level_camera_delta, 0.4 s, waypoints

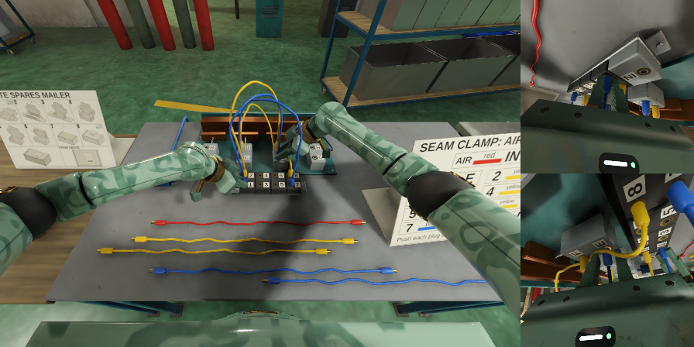R 68 492 478, -57 81 16, -27 1 -96, 27. L -58 514 373, 50 81 30, -50 0 86, 14. Base. Head 0 52. Camera 573, 0 78 62, 100 0 0

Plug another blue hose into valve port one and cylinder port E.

R501497500500500500501 L500500501500500500486 B500500500 E500500
